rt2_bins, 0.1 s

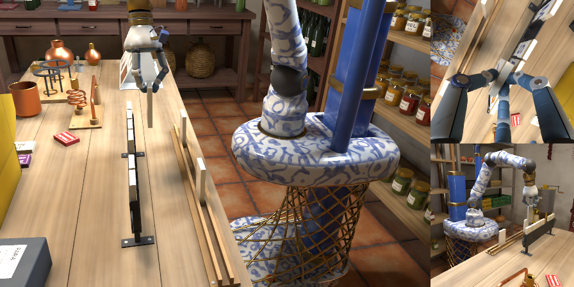R 488 100 256, -4 31 -95, 100 2 -3, 7, tips 0 -16 146, 6 7 143, -6 7 143. Base. Camera 519 970 577, -21 -85 -48, -98 21 5

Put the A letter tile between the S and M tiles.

0 134 146 134 128 128 128 255 128 128 128 128 128 128 128 128 128 128 128 128
